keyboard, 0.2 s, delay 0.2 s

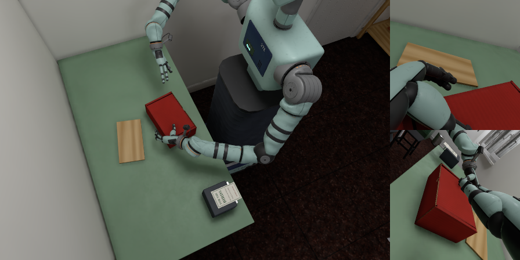R -89 1088 820, 5 98 -20, 22 -21 -95, 24, tips 47 87 62, 23 120 81, 4 128 86. L -65 1135 531, -25 43 87, 90 -22 37, 73, tips 8 2 104, 18 -84 106, 3 -83 106. Base. Camera 1225, 6 91 42, 100 -7 0

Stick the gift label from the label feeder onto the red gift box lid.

L> d4 r28 s16 x11 thumb 2 -8 0 index 0 7 0 middle 0 8 0
